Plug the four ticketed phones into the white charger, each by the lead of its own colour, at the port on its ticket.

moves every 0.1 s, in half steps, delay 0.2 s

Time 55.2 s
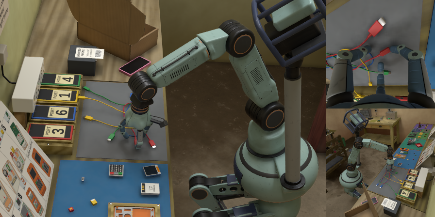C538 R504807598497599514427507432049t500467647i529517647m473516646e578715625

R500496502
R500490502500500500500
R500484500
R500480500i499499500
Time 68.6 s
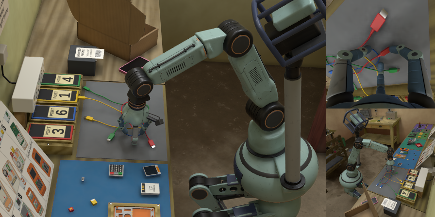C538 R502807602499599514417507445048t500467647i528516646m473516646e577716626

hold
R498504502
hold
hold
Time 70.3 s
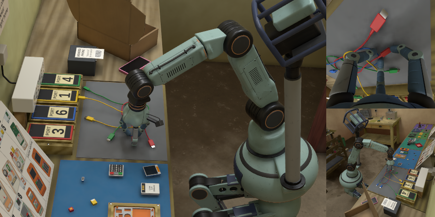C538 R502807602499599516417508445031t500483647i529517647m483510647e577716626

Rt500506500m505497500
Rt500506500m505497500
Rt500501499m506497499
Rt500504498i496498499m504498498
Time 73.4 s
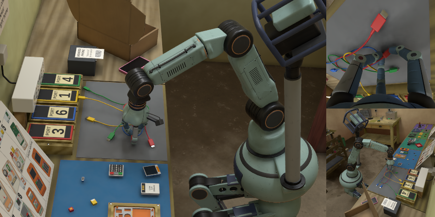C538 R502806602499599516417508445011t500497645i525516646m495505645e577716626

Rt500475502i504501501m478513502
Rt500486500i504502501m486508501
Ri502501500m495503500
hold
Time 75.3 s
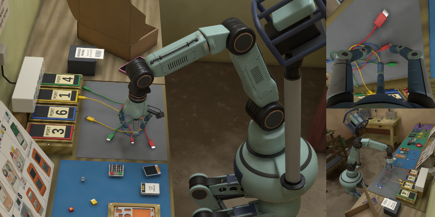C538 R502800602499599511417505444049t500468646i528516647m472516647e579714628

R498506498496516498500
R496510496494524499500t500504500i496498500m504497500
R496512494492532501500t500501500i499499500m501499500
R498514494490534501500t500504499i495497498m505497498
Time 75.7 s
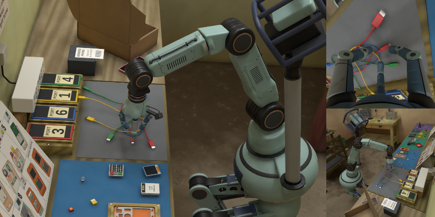C538 R502801602500600509413505451042t500471646i525514647m475515647e579715628

R498514494490532501500t500502500i498499500m502499500
R496516496492526503500t500502500i497498499m504498499
R498516498494520502500t500498501i502501501m499501501
R500514498t500502499i497498499m503498499
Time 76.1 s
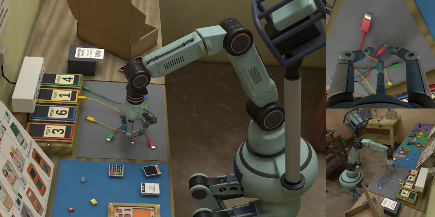C538 R501804600501600502403502474035t500474646i522513646m478513646e578715628

R500512500t500500501i501501501m499501501
hold
hold
hold
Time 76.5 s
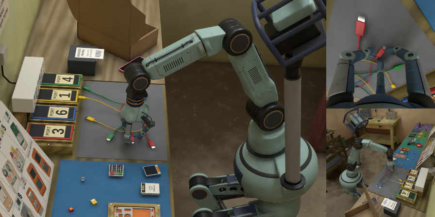C538 R501807600500600500402500480034t500474646i521512646m479512646e577715628

hold
R500502500
R500504500
R500506500
R500506500
R500506500
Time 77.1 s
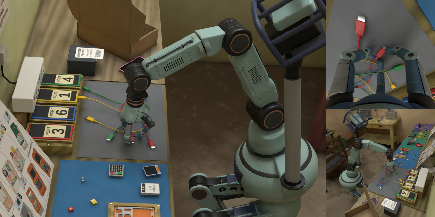C538 R501807600500600500402500480036t500474647i522513647m478513647e577715628

hold
R500500500
Rt500500499
hold
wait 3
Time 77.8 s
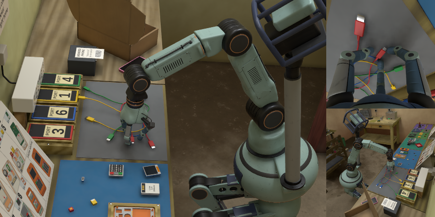C538 R501808600500600500402500480035t500474646i522513647m478513647e577716628

Ri499499500m501499500
Rt500504501i496497500m504497500
hold
Rt500505500i495497500m505497500
Rt500506500i495498500m505497500
Rt500506500i495498500m505497500
Rt500505500i500500499m505497500
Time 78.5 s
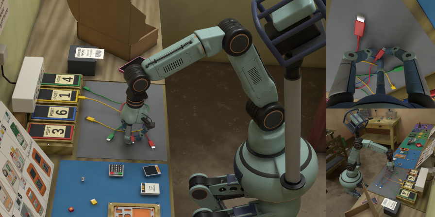C538 R501808600500600500402500480025t500479647i518510647m483510647e577716628

Rt500506500i501501500m505497500
Rt500503498i496498498m504498498
Rt500505497i491495497m508495495
Rt500506496i490494496m509494494
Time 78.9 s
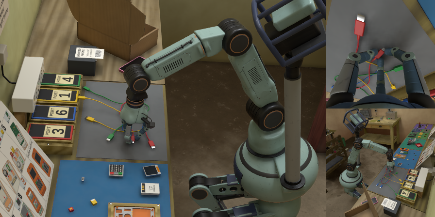C538 R501808600500600500402500480018t500485648i517510647m486508648e577716628

hold
Ri493495497m506495497
Ri495496498m504496498
Rt500505498i497496498m503496498
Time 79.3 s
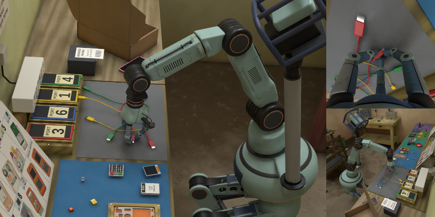C538 R501808600500600500402500480014t500484646i514509646m488507646e577716628

hold
R500498498500502500500m503496498
R499496494i496496498
R499494488500504500500
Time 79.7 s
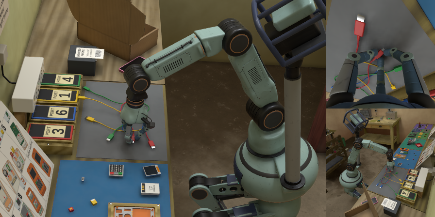C538 R501808600500600500402500480015t500484646i514509646m488507646e577716628

R500492480500508500500
R499492470500510500500
R501496464500512500500
R499502466500512500500m502495498
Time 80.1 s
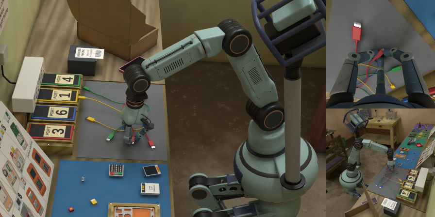C538 R501807596500600500401500485015t500484646i514508646m488507646e577716627

R499506470498510500500
R500508480498506500500
R501506488
R499504494500502500500
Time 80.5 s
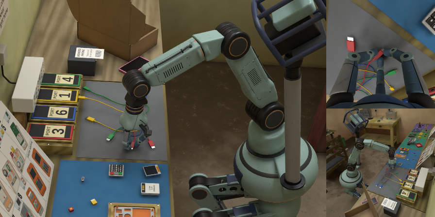C538 R500807590500600500400500493015t500484646i514508646m487507646e575717625

hold
Rt500506497i497496498m504495497
hold
Rm504495498
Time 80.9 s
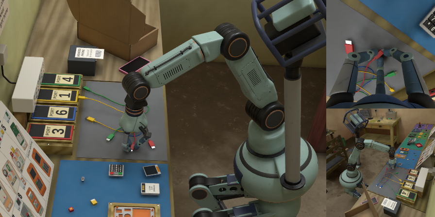C538 R500808588500600500400500494015t500484646i514508646m487507646e575718624

Rt500503499i498498499m502498499
Rt500499500i500501500m499500500
Rt500498500i502501500m498501500
Rt500496500i504502500m496502500
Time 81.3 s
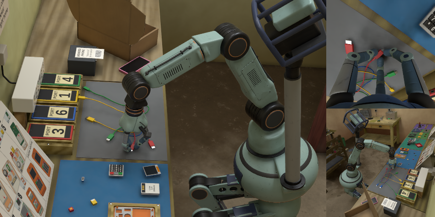C538 R500808589500600500400500494015t500484647i514508646m487507646e575718624

Rt500489500i510505500m489507500
Rt500486500i512507500m487508500
hold
hold
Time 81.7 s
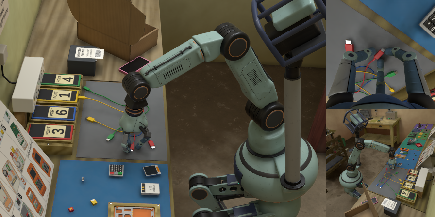C538 R500808588500600500400500494031t500475647i520512646m480511646e575718624

hold
Ri501500500
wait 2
R500498500
R500492500
R500484500500496500500
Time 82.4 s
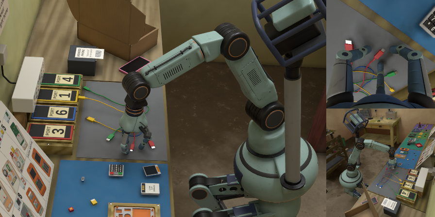C538 R500808589500600500400500494048t500468647i527516646m472516646e575718624

R500480502502492500500
R500484504506484498500
R501488506508476497500
R501492508510470497500
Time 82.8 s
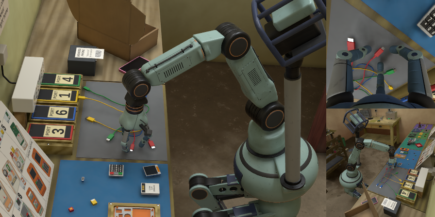C538 R500805589500600501400500491048t500467647i527516646m472516646e575717624

R501492508510468497500
R499492506510468497500
R499492506510468497500
R501494506510472499500
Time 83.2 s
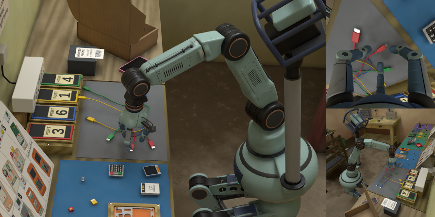C538 R501803590501600507405503470048t500467647i527516646m472516646e575718623

R502496506506478499500
R500496504504488500500
hold
hold
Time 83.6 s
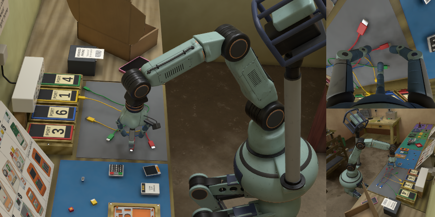C538 R501801592500599514413507451048t500467647i527516646m472516646e575718623

R500502500
R502508502500506500500
R504514506500514500500
R504516506500514502500
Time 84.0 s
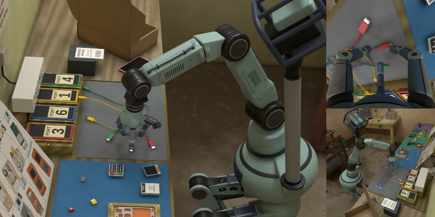C538 R500801592500599515414508450048t500467647i527516646m472516646e575718622

R502516506500510502500
R500514502500506500500
R500512500
R500508498
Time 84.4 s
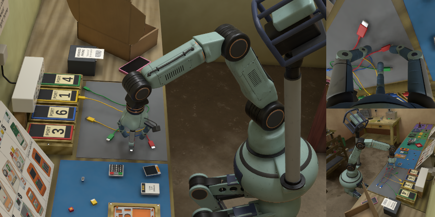C538 R501805593501599515410507457048t500467647i527516646m472516646e575718623

R500504498
R500504496i501501501
R500506496i502501501
R500506498
